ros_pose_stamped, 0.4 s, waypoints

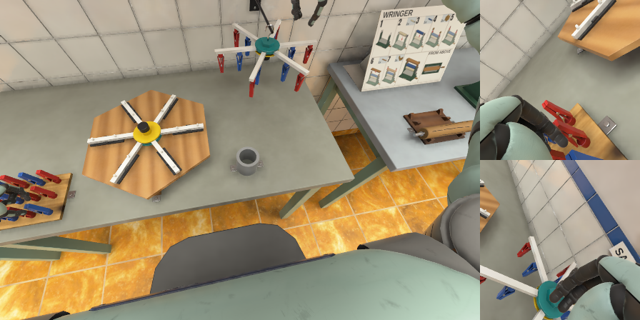R 580 -265 352, 0 0 -100, 82 57 0, 26, tips 13 20 105, 18 59 105, 3 59 105. L 340 498 91, 0 0 -100, -100 1 0, 13, tips 12 -22 105, 13 -57 105, 5 -37 63. Base. Camera 106 -13 587, 47 -11 -88, -19 -98 2
right_pose: {position: {x: 0.5804, y: -0.2649, z: 0.3520}, orientation: {x: 0.465, y: 0.885, z: 0.000, w: 0.001}}
right_gripper: {position: 0.0261}
right_thumb: {thumb_x: 0.0127, thumb_y: 0.0200, thumb_z: 0.1047}
right_index: {index_x: 0.0177, index_y: 0.0587, index_z: 0.1050}
right_middle: {middle_x: 0.0031, middle_y: 0.0587, middle_z: 0.1055}
left_pose: {position: {x: 0.3401, y: 0.4976, z: 0.0909}, orientation: {x: 0.705, y: -0.709, z: 0.003, w: 0.001}}
left_gripper: {position: 0.0126}
left_thumb: {thumb_x: 0.0123, thumb_y: -0.0216, thumb_z: 0.1046}
left_index: {index_x: 0.0127, index_y: -0.0569, index_z: 0.1051}
left_middle: {middle_x: 0.0049, middle_y: -0.0366, middle_z: 0.0625}
base: {forward: 0.0000, left: 0.0000, turn_left: 0.000}

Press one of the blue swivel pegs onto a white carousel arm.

right_pose: {position: {x: 0.5803, y: -0.2646, z: 0.3521}, orientation: {x: 0.465, y: 0.885, z: 0.000, w: 0.001}}
right_gripper: {position: 0.0259}
right_thumb: {thumb_x: 0.0129, thumb_y: 0.0204, thumb_z: 0.1047}
right_index: {index_x: 0.0177, index_y: 0.0588, index_z: 0.1050}
right_middle: {middle_x: 0.0032, middle_y: 0.0588, middle_z: 0.1055}
left_pose: {position: {x: 0.3407, y: 0.4977, z: 0.0720}, orientation: {x: 0.700, y: -0.714, z: 0.002, w: 0.001}}
left_gripper: {position: 0.0129}
left_thumb: {thumb_x: 0.0122, thumb_y: -0.0214, thumb_z: 0.1045}
left_index: {index_x: 0.0123, index_y: -0.0567, index_z: 0.1049}
left_middle: {middle_x: 0.0048, middle_y: -0.0365, middle_z: 0.0626}
